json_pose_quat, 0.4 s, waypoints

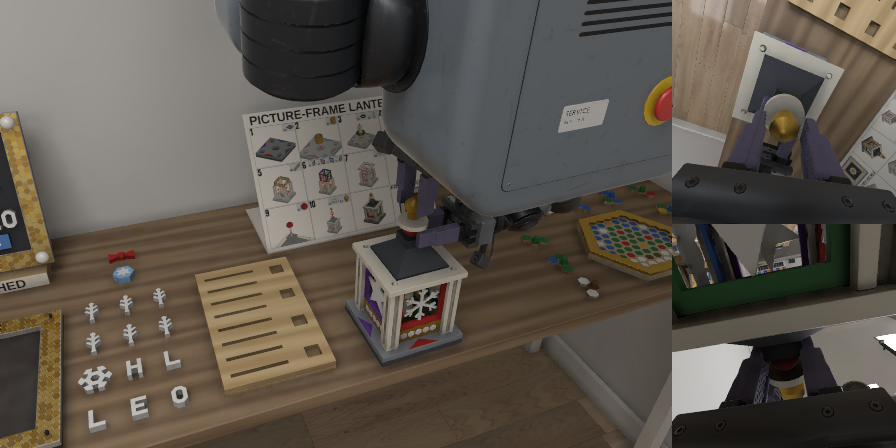R 240 -25 211, 1 100 0, -100 1 0, 35. L 241 -16 272, 0 0 -100, 98 17 0, 39. Base. Camera -429 420 749, 76 -34 -55, -40 -92 2
{"right": {"position": [0.240, -0.025, 0.211], "rotation": [0.505, -0.498, 0.500, 0.497], "gripper": 0.035}, "left": {"position": [0.241, -0.016, 0.272], "rotation": [0.001, 0.642, 0.766, 0.000], "gripper": 0.039}, "base": [0.000, 0.000, 0.000]}

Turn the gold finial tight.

{"right": {"gripper": 0.028}, "left": {"position": [0.240, -0.015, 0.272], "rotation": [0.001, 0.449, 0.894, 0.000], "gripper": 0.026}}
